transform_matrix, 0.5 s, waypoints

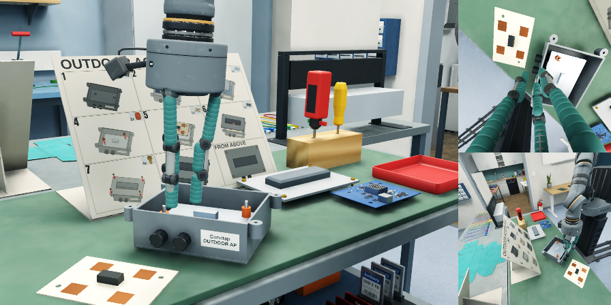R 449 381 111, 3 6 -100, 100 2 3, 27. Camera -75 696 314, 77 -59 -24, -60 -80 1
matrix: -0.021 0.999 0.033 0.449 0.998 0.019 0.061 0.381 0.060 0.034 -0.998 0.111; gripper: 0.027

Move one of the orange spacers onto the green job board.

matrix: -0.575 0.818 0.002 0.462 0.818 0.575 0.003 0.254 0.001 0.003 -1.000 0.093
